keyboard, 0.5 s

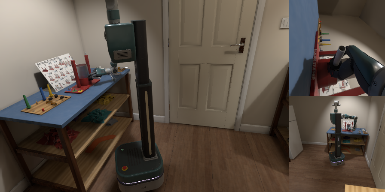R -537 507 1556, -93 37 6, -25 -49 -84, 44, tips 15 16 124, 25 74 126, 6 76 126, -10 43 56, -22 42 51. Base. Camera 1349, -3 43 90, 100 7 0

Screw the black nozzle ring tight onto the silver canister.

> a1 i17 l5 z11 thumb -1 -8 0 index 0 8 0 middle 0 8 0 ring 0 -1 3 little -1 -1 2
